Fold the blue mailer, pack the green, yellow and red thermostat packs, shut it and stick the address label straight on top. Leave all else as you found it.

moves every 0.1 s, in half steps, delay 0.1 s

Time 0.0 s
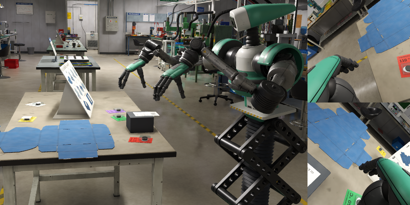C512 R477577713500600500407500463096t515488623i521606624m504606625r487607622l472604602e540557792 L518570616500600501593500536096t515512623i521394624m504394625r488393622l472396602e604562585

hold
B502501499
B507502498
B514504496
B521507494
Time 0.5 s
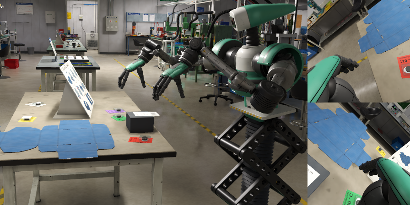C512 R476577712500600500407500463096t515488623i521606624m504606625r487607622l472604602e540557791 L516570616500600500593500536096t515512623i521394624m504394625r488393622l472396602e603562584

B528509492
B532510491
B535511491
B537512490
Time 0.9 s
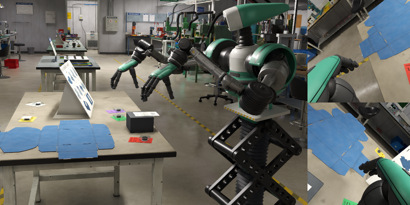C512 R466577708500600500406500465096t515488623i521606624m504606625r487607622l472604602e533557786 L504570610500600501594500534096t515512623i521394624m504394625r488393622l472396602e592562577

B538512489
B536512490
R500500500 L500500500 B533511491
B529509492
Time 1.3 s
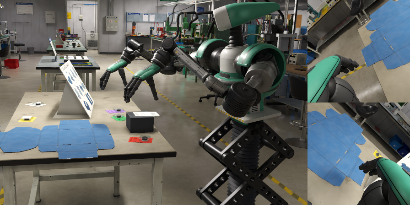C512 R454577702500600500405500468096t515488623i521606624m504606625r487607622l472604602e523557779 L489570604500600501595499531096t515512623i521394624m504394625r488393622l472396602e576562568

B524507493
B518506495
B511504497
hold
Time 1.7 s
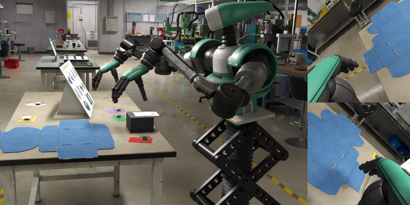C512 R446577699500600500405500470096t515488623i521606624m504606625r487607622l472604602e516557774 L479570600501600501596499529096t515512623i521394624m504394625r488393622l472396602e564562563

B501500500
hold
B502501499
B504501499
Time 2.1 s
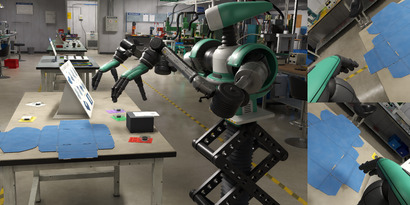C512 R446577699500600500405500470096t515488623i521606624m504606625r487607622l472604602e515557773 L479570600500600500596500529096t515512623i521394624m504394625r488393622l472396602e563562562

B505502498
B505502499
B506502498
B507502498
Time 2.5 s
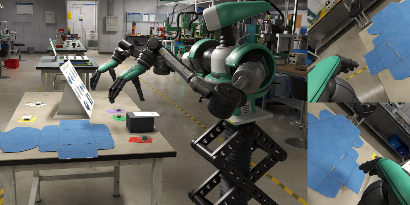C512 R444577698500600500405500470096t515488623i521606624m504606625r487607622l472604602e514557773 L477570599500600501596499529096t515512623i521394624m504394625r488393622l472396602e561562561

B507502498
B508502498
B509503498
B509503497
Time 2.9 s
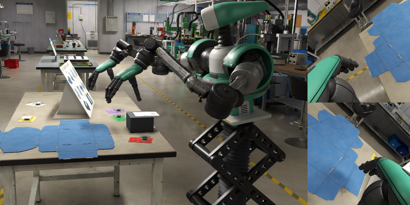C512 R442577698500600500404500471096t515488623i521606624m504606625r487607622l472604602e512557771 L474570598500600500596500528096t515512623i521394624m504394625r488393622l472396602e558562559

B509503497
B510503497
B510504497
B510503497
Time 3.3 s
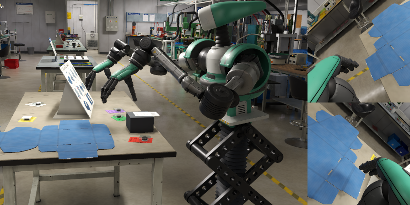C512 R439577697500600500404500472096t515488623i521606624m504606625r487607622l472604602e509557770 L470570597500600500596500527096t515512623i521394624m504394625r488393622l472396602e553562557

B511503497
B511503497
B511504497
B510504497
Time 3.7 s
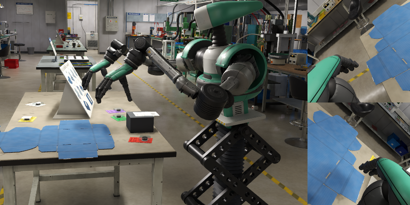C512 R435577695500600500404500473096t515488623i521606624m504606625r487607622l472604602e506557768 L465570595500600500596500526096t515512623i521394624m504394625r488393622l472396602e548562555

B510503497
B510503498
B510503498
B509503497
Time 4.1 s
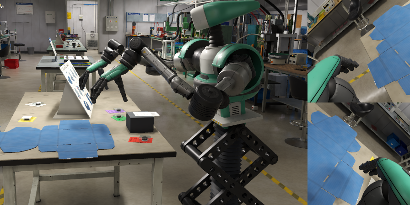C512 R431577694500600500404500473096t515488623i521606624m504606625r487607622l472604602e503557766 L461570594500600500597500526096t515512623i521394624m504394625r488393622l472396602e544562553

B509503497
B508503498
B508503498
B507502498
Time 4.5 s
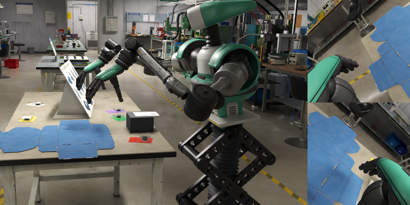C512 R428577693500600500403500474096t515488623i521606624m504606625r487607622l472604602e500557764 L457570592500600501597500525096t515512623i521394624m504394625r488393622l472396602e540562551

B506502498
B505502499
B505501499
B504501499
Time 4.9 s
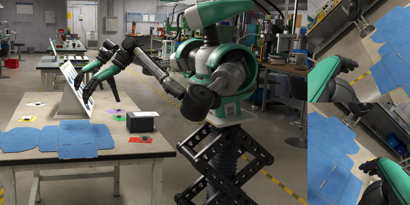C512 R426577692500600500403500474096t515488623i521606624m504606625r487607622l472604602e499557763 L454570592500600500597500524096t515512623i521394624m504394625r488393622l472396602e537562550

B503501499
hold
hold
hold
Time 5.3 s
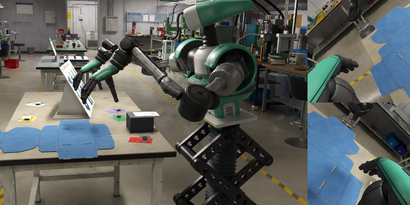C512 R425577692500600500403500475096t515488623i521606624m504606625r487607622l472604602e498557763 L453570591500600501597499524096t515512623i521394624m504394625r488393622l472396602e535562549

hold
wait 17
Lm500502500
Li498500500m500519499r500511501l500502501
Li496500500m500544485r500542494l502524507
